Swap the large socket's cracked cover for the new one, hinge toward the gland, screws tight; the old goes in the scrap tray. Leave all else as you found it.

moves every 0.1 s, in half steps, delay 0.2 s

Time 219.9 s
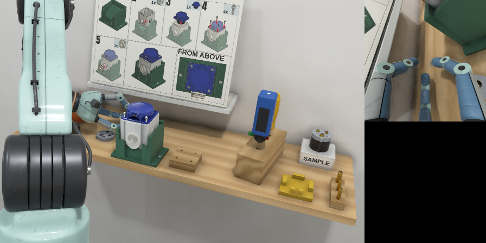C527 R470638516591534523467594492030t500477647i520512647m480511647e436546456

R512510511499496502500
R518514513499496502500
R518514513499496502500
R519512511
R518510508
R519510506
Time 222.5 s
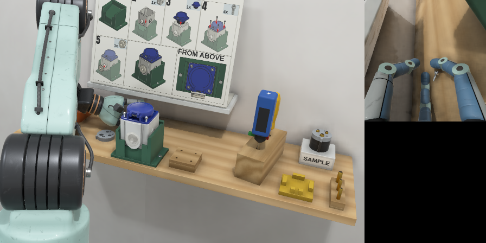C527 R484644522591538518463593492022t500480646i516509646m484509646e444551461

R500504500499500506500t500505500i495497500m505498500
R500504500500500504500t500505500m505498500
Rt500502499i497498498m503499499
Rt500503499i495497498m505498498
Rt500501500i499500500m501500500
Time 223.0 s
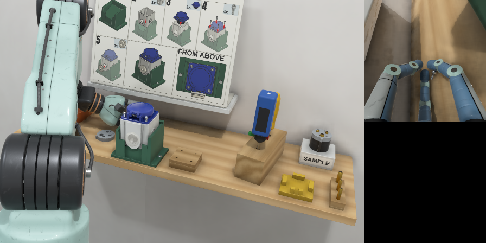C527 R484645522589542518458591492008t500488647i510506647m489506647e444550460

Ri501500501
Ri502501501
hold
hold
R497500498499498502500
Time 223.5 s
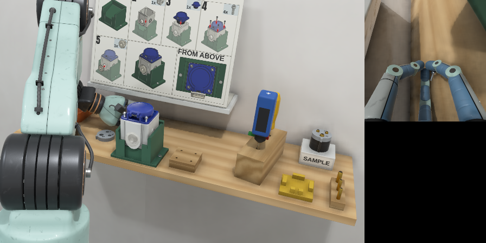C527 R484645522589543518458590492004t500489647i508505647m491505647e444550460

R490500497499496502500
R488500498499496502500
R488500498498494503500
R486498497500494504500m501500500
R483498497500492504500m501501500
